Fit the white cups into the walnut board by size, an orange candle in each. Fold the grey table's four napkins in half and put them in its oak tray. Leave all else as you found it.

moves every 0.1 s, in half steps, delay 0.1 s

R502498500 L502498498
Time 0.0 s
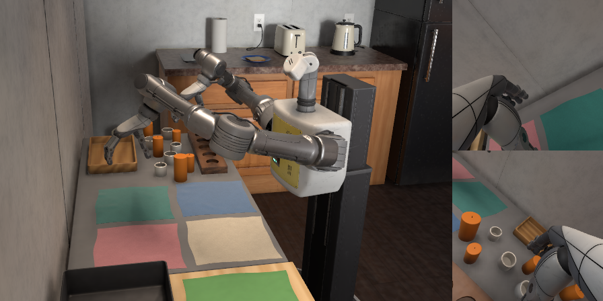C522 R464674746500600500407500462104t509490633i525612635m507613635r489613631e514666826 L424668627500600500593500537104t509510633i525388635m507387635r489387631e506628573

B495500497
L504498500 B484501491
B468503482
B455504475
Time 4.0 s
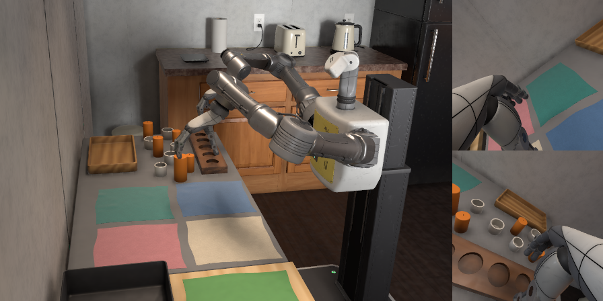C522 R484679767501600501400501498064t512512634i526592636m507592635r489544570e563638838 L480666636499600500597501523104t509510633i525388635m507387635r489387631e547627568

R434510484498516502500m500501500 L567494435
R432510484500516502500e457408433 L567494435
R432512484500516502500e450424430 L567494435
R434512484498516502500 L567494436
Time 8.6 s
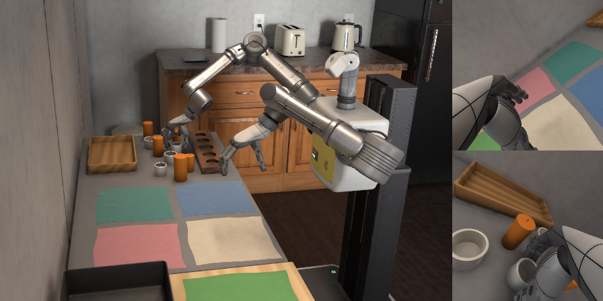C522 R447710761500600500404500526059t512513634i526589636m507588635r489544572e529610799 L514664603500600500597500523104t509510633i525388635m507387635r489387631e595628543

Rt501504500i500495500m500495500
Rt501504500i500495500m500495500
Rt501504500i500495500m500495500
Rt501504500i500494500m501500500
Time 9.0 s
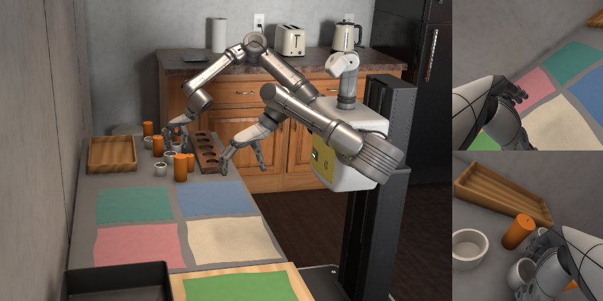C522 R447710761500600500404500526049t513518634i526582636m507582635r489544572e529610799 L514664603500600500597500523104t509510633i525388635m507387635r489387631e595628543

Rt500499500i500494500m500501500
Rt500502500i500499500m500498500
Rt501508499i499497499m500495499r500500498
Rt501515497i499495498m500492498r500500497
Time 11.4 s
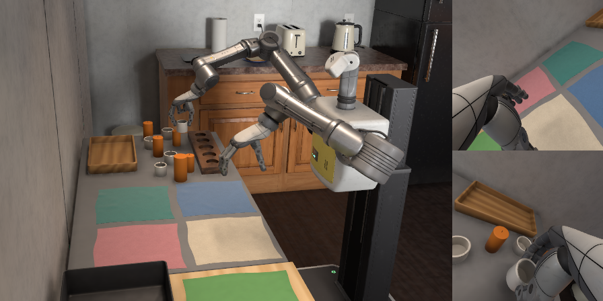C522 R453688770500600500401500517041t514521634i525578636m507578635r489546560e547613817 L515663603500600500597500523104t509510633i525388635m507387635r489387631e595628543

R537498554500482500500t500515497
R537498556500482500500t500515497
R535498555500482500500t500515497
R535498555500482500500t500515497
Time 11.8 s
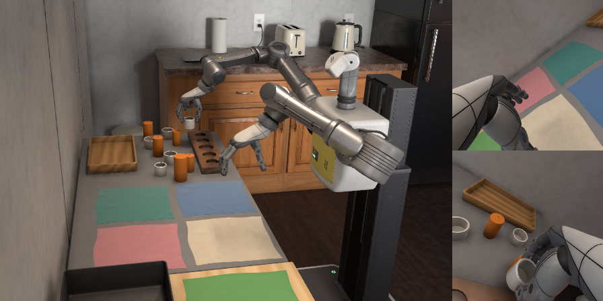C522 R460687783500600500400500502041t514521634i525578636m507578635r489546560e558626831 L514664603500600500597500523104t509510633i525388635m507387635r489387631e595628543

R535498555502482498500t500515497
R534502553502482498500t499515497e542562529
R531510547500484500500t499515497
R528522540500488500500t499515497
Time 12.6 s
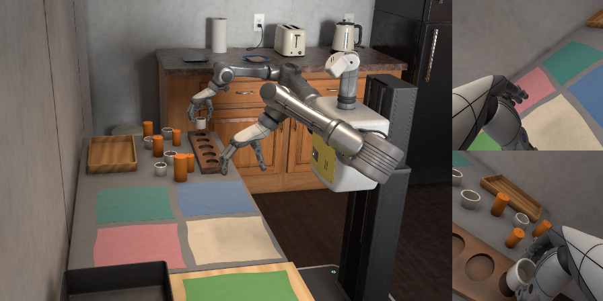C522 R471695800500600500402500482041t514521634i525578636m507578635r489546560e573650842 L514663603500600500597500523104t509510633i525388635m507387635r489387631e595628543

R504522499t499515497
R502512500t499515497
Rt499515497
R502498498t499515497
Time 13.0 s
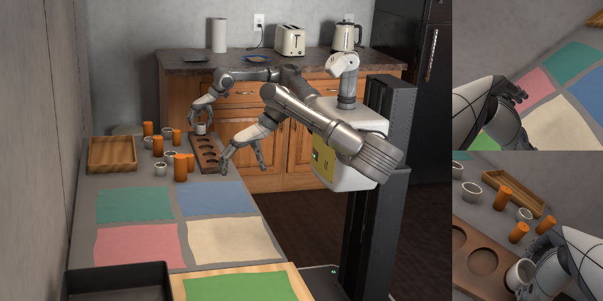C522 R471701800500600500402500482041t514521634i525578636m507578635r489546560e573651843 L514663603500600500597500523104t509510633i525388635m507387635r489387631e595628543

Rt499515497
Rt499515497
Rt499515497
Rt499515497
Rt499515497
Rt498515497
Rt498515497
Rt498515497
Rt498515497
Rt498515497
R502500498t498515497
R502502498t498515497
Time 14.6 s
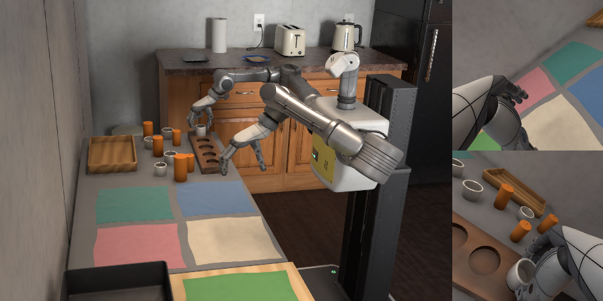C522 R471703800500600500402500482041t514521634i525578636m507578635r489546560e573651843 L514663603500600500597500523104t509510633i525388635m507387635r489387631e595628543

R502512500t498515497e495488497
R504508499t498515497e498492498
Rt498515497e496498499
Rt498515497i500492498
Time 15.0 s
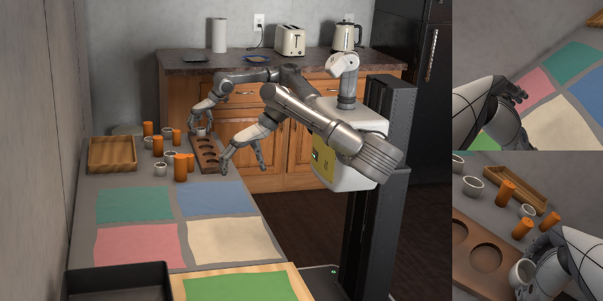C522 R471706800500600500402500482042t514520634i525578636m507578635r489546560e573650842 L514663603500600500597500523104t509510633i525388635m507387635r489387631e595628543

Rt498515497
Rt498515497
Rt498513498i499493499m500494499
R502498500t499506499i499497499m500497499
Rt500499500i499500500m499500500
Ri500501500m500501500
Rm500501500
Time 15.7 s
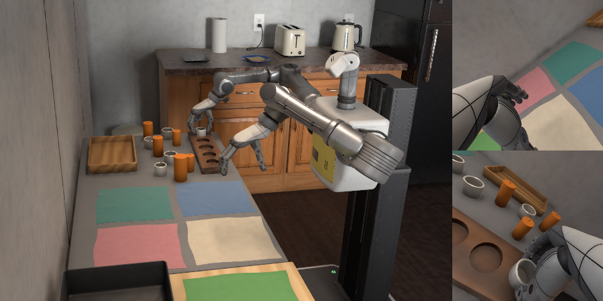C522 R471706800500600500402500482044t513518634i526578635m506578635r489546560e573650842 L514664603500600500597500523104t509510633i525388635m507387635r489387631e595628543

Rt500500499i501501500m500501500
Rt500499500i500502500m500502500
Rt499495500i500507500m500507500r500499502
R502498498t499494500i500508500m500508500r500499505
Rt499496500r500499506
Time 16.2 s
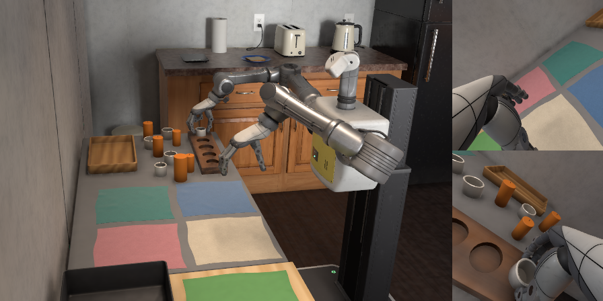C522 R471706800500600500402500482049t513517634i526581636m506582635r489546560e573650842 L514664603500600500597500523104t509510633i525388635m507387635r489387631e595628543

Rt500500501i500503500r500499506
Rr500499505
Rt500501500r500499505
hold
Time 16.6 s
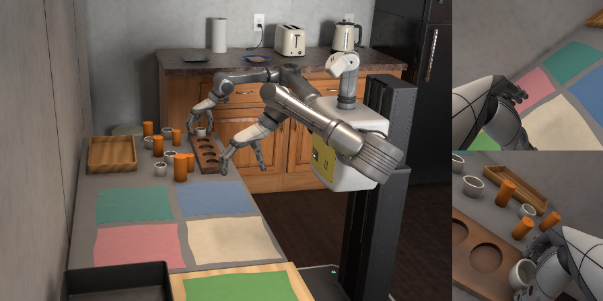C522 R471706800500600500402500482058t512513634i526587636m506588635r489544567e573650842 L514664603500600500597500523104t509510633i525388635m507387635r489387631e595628543

hold
R502492500t500498500i499503500m500502500
R502486500t499494500i499506500m500506500
R502476500t499493500i500507500m500507500
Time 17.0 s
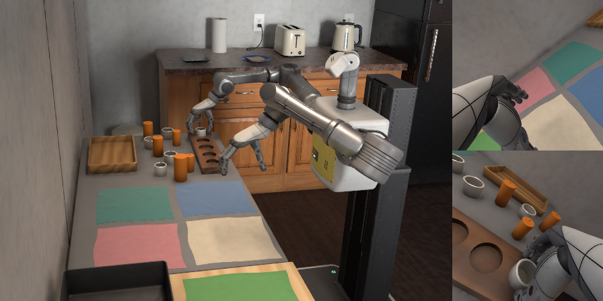C522 R471706800500600500402500482059t513514634i526588636m506588635r489544571e573650842 L514664603500600500597500523104t509510633i525388635m507387635r489387631e595628543

R504468499
R504458499
R502450500
R494444499500502500500
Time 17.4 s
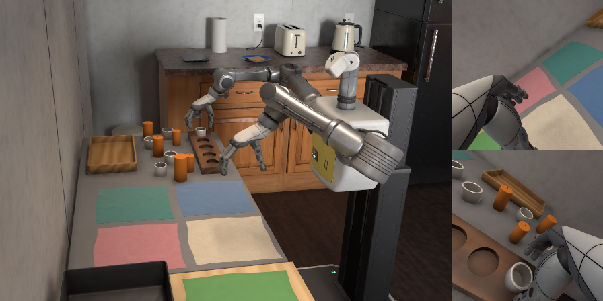C522 R471700800500600500402500482072t511507634i526595636m506595635r489544571e573651843 L514664603500600500597500523104t509510633i525388635m507387635r489387631e595628543

R484444501500504500500
R466458504502510500500
R452476505502514500500
R446490506500518500500
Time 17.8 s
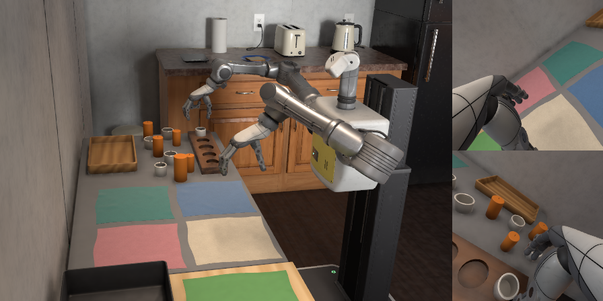C522 R467690801500600500401500485072t511507634i526595636m506595635r489544571e570646841 L514663603500600500597500523104t509510633i525388635m507387635r489387631e595628543

R444496506500518500500
R444498506500518502500
R444498506500518502500
R444498506500518502500
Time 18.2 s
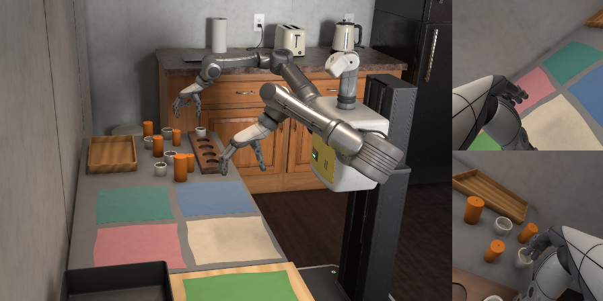C522 R455689802501600500400501498072t511507634i526595636m506595635r489544571e560631834 L514664603500600500597500523104t509510633i525388635m507387635r489387631e595628543

R444498506502518502500e443450448
R442498507500518502500
R444502506500518502500
R448516506500516502500 L502498500
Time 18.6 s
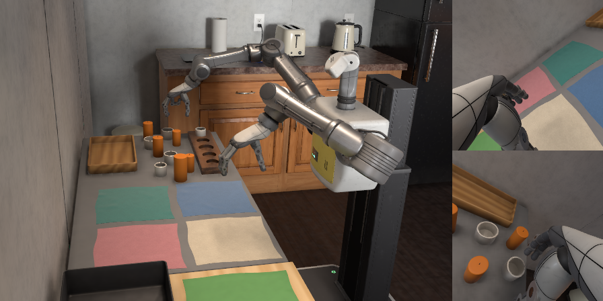C522 R442689804501600500401501511072t511507634i526595636m506595635r489544571e549620824 L514664603500600500597500523104t509510633i525388635m507387635r489387631e595628543

R458532506500514502500
R474550503
R490560502500504502500
R500560502
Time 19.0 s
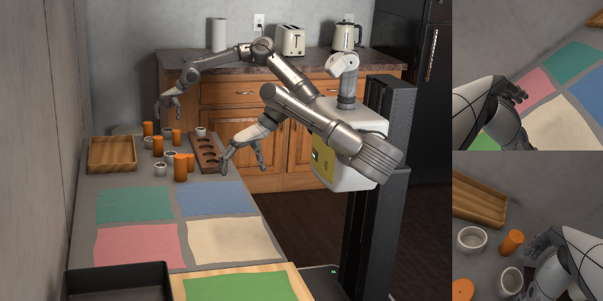C522 R433693805501600500402501520072t511507634i526595636m506595635r489544571e539618816 L514664603500600500597500523104t509510633i525388635m507387635r489387631e595628543

R502550500
R504540499
R504532499
R504522499
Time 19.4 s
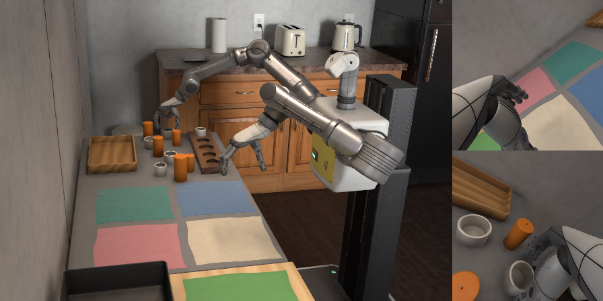C522 R433706805501600500402501521072t511507634i526595636m506595635r489544571e536620814 L514663603500600500597500523104t509510633i525388635m507387635r489387631e595628543

R502514500
R502506500
hold
hold
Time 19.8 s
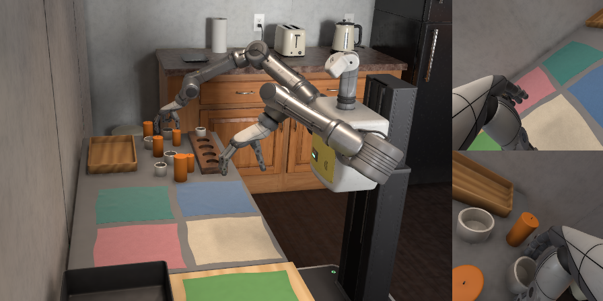C522 R433710805500600500402500521072t511507634i526595636m506595635r489544571e534621814 L514663603500600500597500523104t509510633i525388635m507387635r489387631e595628543

hold
Rt501505500i500497500m500497500
Rt501506500i500495500m500495500
Rt501506500
Rt501505500i500495500m500495500
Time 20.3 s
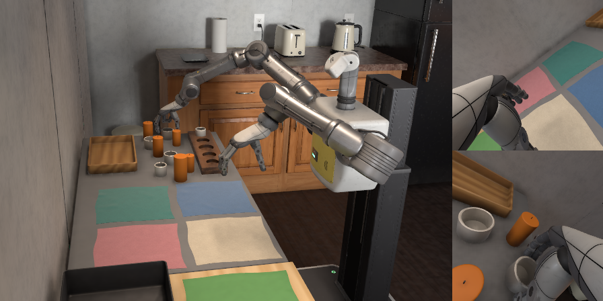C522 R433710805500600500402500521064t512511634i526591636m506591635r489544571e535621814 L514663603500600500597500523104t509510633i525388635m507387635r489387631e595628543

Rt501504500i500495500m500495500
Rt501504500i500495500m500495500
Rt501504500i500495500m500495500
Rt501504500i500495500m500495500
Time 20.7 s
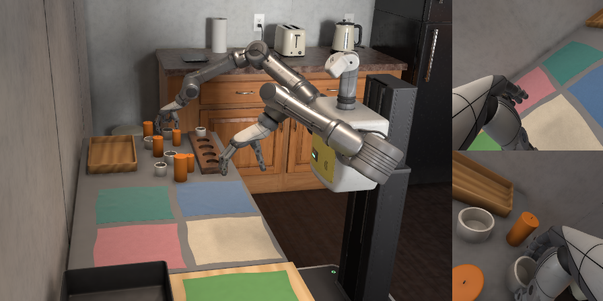C522 R433710805500600500402500521054t513516634i526586636m506586635r489544571e535621814 L514663603500600500597500523104t509510633i525388635m507387635r489387631e595628543

Rt500499500i500495500m500495500
Rt500501500i500499500m500499500
Rt500507499i499498499m500498499r500500499
Rt501514498i499496499m500496498r500500497
Rt501516498i499494499m500494498
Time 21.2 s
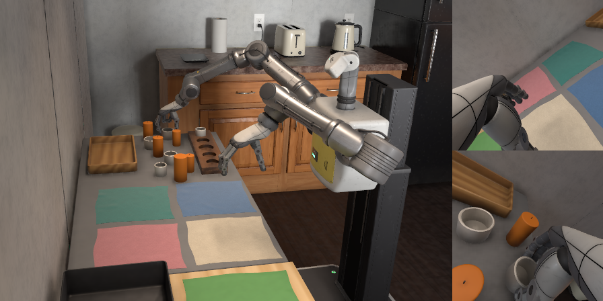C522 R433710805500600500402500521050t513517634i526583635m506583635r489544571e535621814 L514663603500600500597500523104t509510633i525388635m507387635r489387631e595628543

Rt501514498r500500497
Rt501514498i499492499m500492498r500500497
Rt501514498r500500497
Rt501514498r500500497
Rt501514498m500493499r500501497
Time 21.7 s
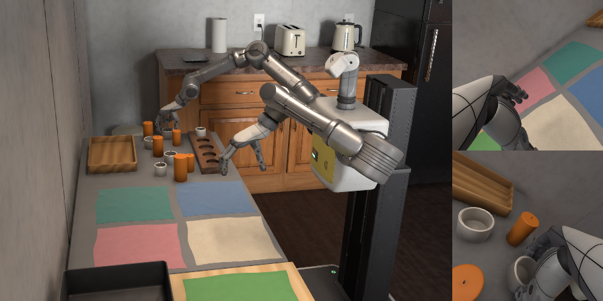C522 R433710805500600500402500521048t513518634i526582635m506583635r489544566e535621814 L514663603500600500597500523104t509510633i525388635m507387635r489387631e595628543

Rt501514498r500501497
R502494498t500514498r500501497
R502488498t500514498
R504480499t500514498r500501498
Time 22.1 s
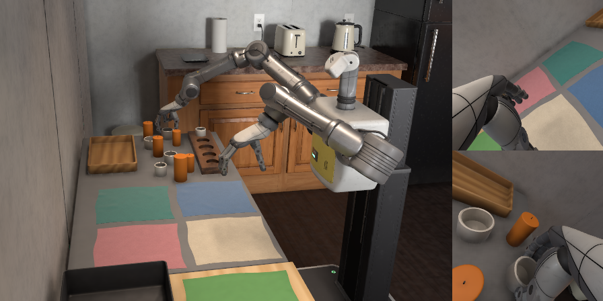C522 R433710805500600500402500521048t513518634i526582635m506583635r489545562e535621814 L514663603500600500597500523104t509510633i525388635m507387635r489387631e595628543

R504470499t500515498
R502460500t500515498r500501499
R502450500t500515498
R504440497t500514498
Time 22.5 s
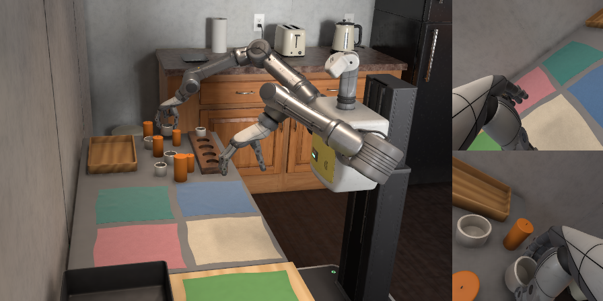C522 R433704805500600500402500521048t513518634i526582635m506583635r489546560e536620814 L514663603500600500597500523104t509510633i525388635m507387635r489387631e595628543

R504432497t500514498
R513430493500498500500t500515498
R530436484500494500500t500515498
R546452475502490500500t500515498i500493499
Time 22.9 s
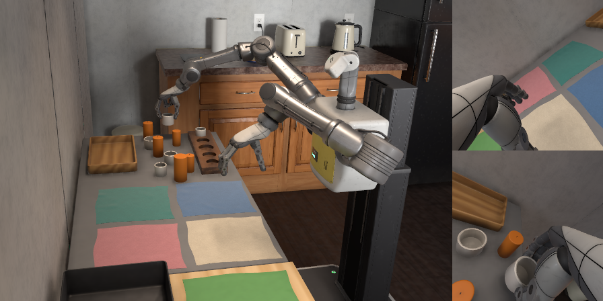C522 R434690804500600500402500520048t513518634i526582635m506583635r489546560e540617816 L514664603500600500597500523104t509510633i525388635m507387635r489387631e595628543

R557474469502486500500t500514498
R563492466500486500500t500514498
R565498465500486498500t500514498
R565498465500484498500t500514498
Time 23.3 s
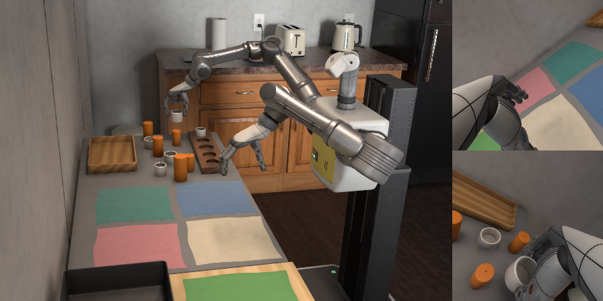C522 R444686799499600501401499512048t513518634i526582635m506583635r489546560e550617823 L514663603500600500597500523104t509510633i525388635m507387635r489387631e595628543

R565498465500484498500t500514498
R567500465500484498500t500514498
R567500465500486498500t500514498
R567498465500486498500t500515498e527564534
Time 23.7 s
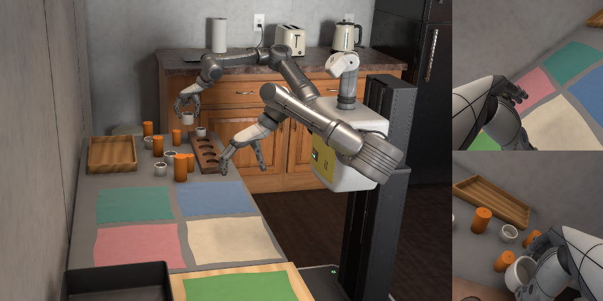C522 R457686792499600501400499501048t513518634i526582635m506583635r489546560e559627832 L514663603500600500597500523104t509510633i525388635m507387635r489387631e595628543

R566498463500484498500t500515498e526558528
R563508466500486498500t500514498e522548520
R554522472500488500500t500514497
R539536480500490498500t500514497
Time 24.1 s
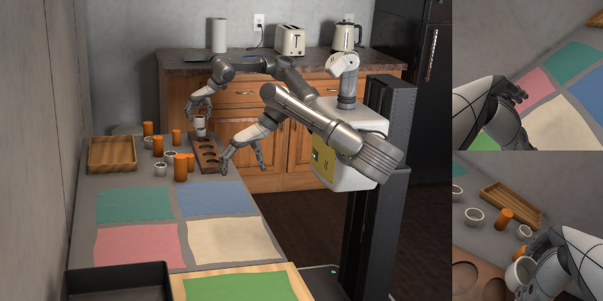C522 R471687784499600501401499490048t513518634i526582635m506583635r489546560e565641839 L514664603500600500597500523104t509510633i525388635m507387635r489387631e595628543

R522544490t500514498
R509544494t500514498
R504538497t500514498
R504528499t500515498
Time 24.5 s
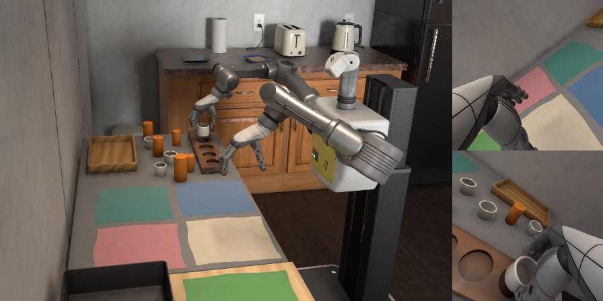C522 R475695782500600501401500486048t513518634i526582635m506583635r489546560e567646840 L514663603500600500597500523104t509510633i525388635m507387635r489387631e595628543

R504520499t500515498
R502512500t500514498
R502502500t500514498
Rt500514498
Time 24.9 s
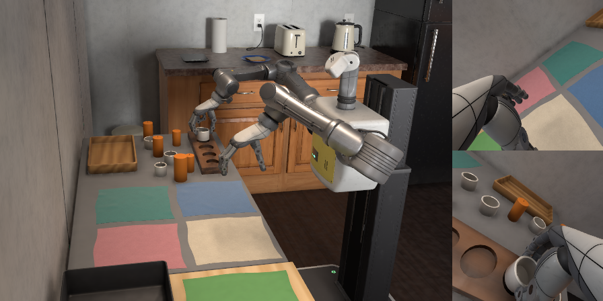C522 R475701782500600501401500486048t513518634i526582635m506583635r489546560e567646840 L514663603500600500597500523104t509510633i525388635m507387635r489387631e595628543

Rt500514498
Rt500514498
R502498500t500514498
R502500502t500514498
R502502502t500514498
R502504502t500514498
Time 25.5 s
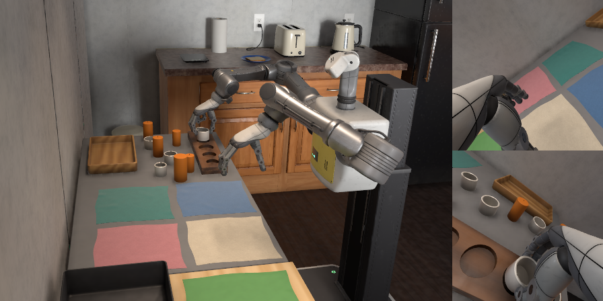C522 R475701782500600500401500486048t513518634i526582635m506583635r489546560e567647841 L514663603500600500597500523104t509510633i525388635m507387635r489387631e595628543

R502506502t500515498
R502508502t500515498
R504510499t500515498
R504512499t500514498
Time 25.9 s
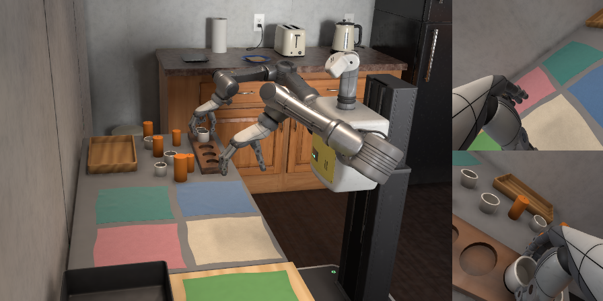C522 R475703783500600500401501486048t513518634i526582635m506583635r489546560e567647841 L514663603500600500597500523104t509510633i525388635m507387635r489387631e595628543

R502512500t500514498
R502510500t500514498
R502506500t500515498
Rt500515498
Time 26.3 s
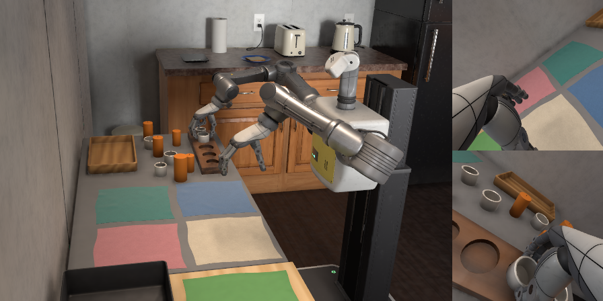C522 R475706782500600501401501486048t513518634i526582635m506583635r489546560e567647841 L514663603500600500597500523104t509510633i525388635m507387635r489387631e595628543

Rt500514498
Rt500514497
Rt500514497i498493499
Rt500507499i499496500m500496499
Rt500500501i501500500m500499500
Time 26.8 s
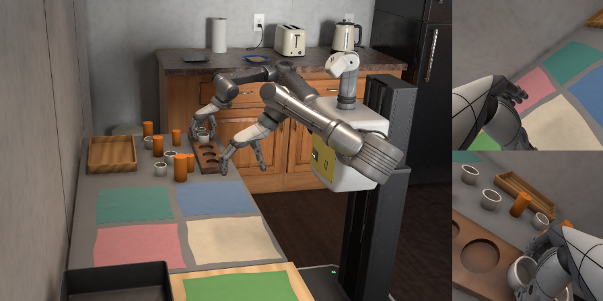C522 R475706782500600500401500486048t513518634i526582635m506583635r489546560e567647841 L514663603500600500597500523104t509510633i525388635m507387635r489387631e595628543

Ri501500500m500501500
Rt500500501i500501500
Rt500500499i500501500m500501500
Rt500499499i500502500m500502500
Rt499496499i500505500m500505500r500500501
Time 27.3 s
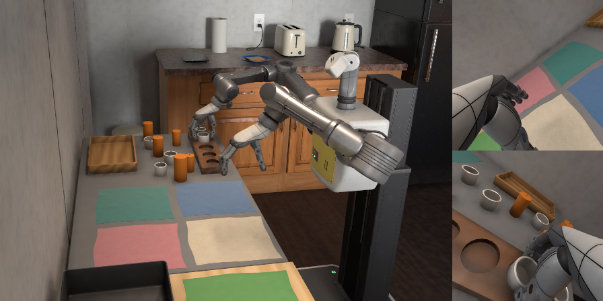C522 R475706782500600500401500486052t513516634i527584635m506585636r489546560e567647841 L514663603500600500597500523104t509510633i525388635m507387635r489387631e595628543

Rt499494500i499507500m500506500r500498505
Rm500505500r500499506
Rt500498500r500499506
Rr500499506
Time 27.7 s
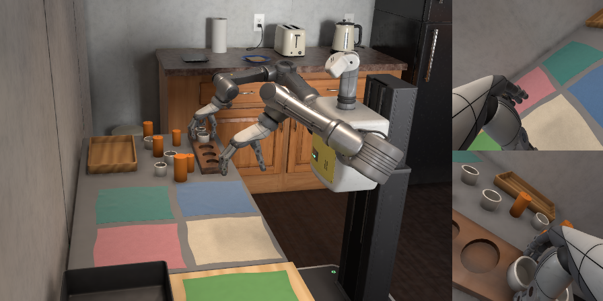C522 R475706782500600500401500486064t512511634i526590635m507591635r489545565e567647841 L514663603500600500597500523104t509510633i525388635m507387635r489387631e595628543

hold
Rr500499503
hold
Rr500500501
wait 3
Re499522504
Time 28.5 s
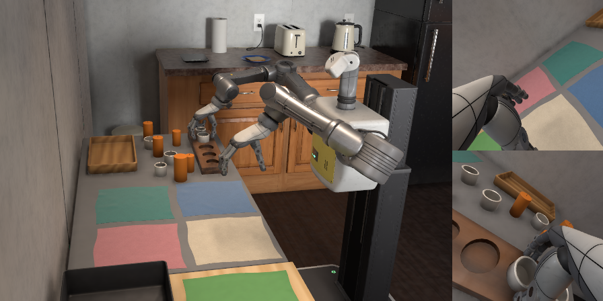C522 R475706782500600500401500486064t512511634i526591635m507591635r489544571e567647841 L514663603500600500597500523104t509510633i525388635m507387635r489387631e595628543

Re497546507
Re495562507
Re491568504
Re490570502
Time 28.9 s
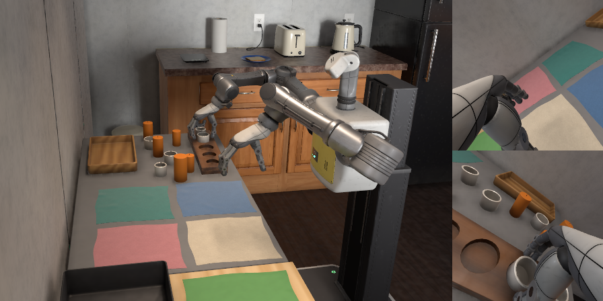C522 R475706783500600500401500486064t512511634i526591635m507591635r489544571e567655842 L514664603500600500597500523104t509510633i525388635m507387635r489387631e595628543

Rt500499500i500501500e489570498
R502496500t499496500i500504500m500504500
R502488498t499493500i500507500m500507500
R504480499e496480499
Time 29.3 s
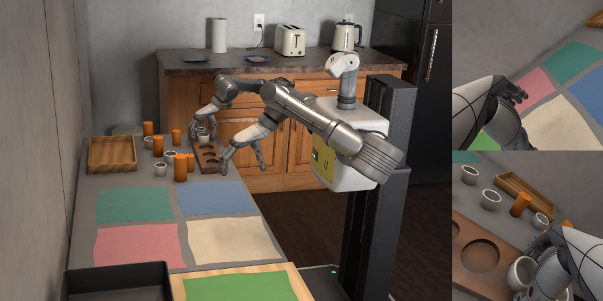C522 R475706783500600500401500486066t512510634i526592635m507592636r489544571e565668842 L514663603500600500597500523104t509510633i525388635m507387635r489387631e595628543

R504472499e496478499
R502462500e494480499
R502454500e493474497
R496448499
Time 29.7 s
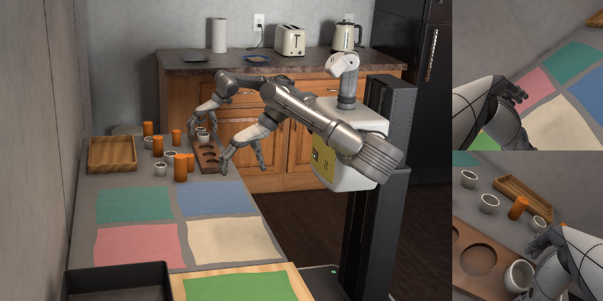C522 R475701782500600501401500486078t511504634i526598635m507598635r489544571e565665842 L514663603500600500597500523104t509510633i525388635m507387635r489387631e595628543

R485442497
R464452493
R443470490
R431486491e447458479
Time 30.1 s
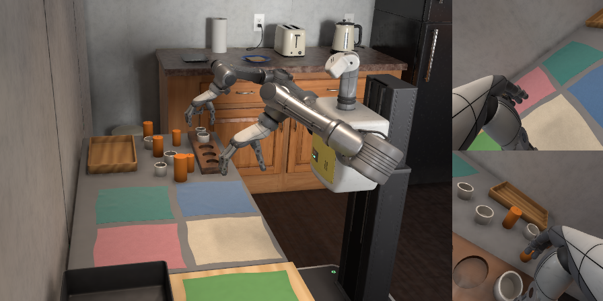C522 R472691782500600500401500486078t511504634i526598635m507598635r489544571e561656840 L514663603500600500597500523104t509510633i525388635m507387635r489387631e595628543

R428494493498500502500
R425498490
R424500488
R424500486
